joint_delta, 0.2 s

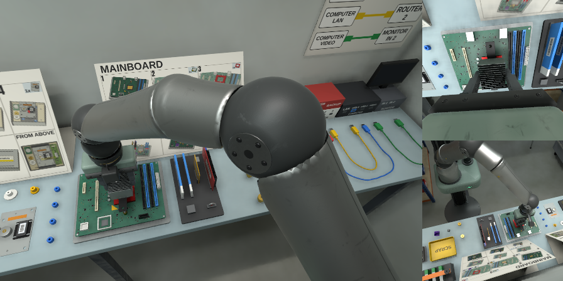R joints -30 42 13 86 -11 54 46, 498 371 80, 0 0 -100, 0 -100 0, 54. Torso joints 503. Base. Camera 135 258 668, 60 -20 -78, -24 -97 6

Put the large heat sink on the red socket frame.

R500506499498502500502490 B500500500
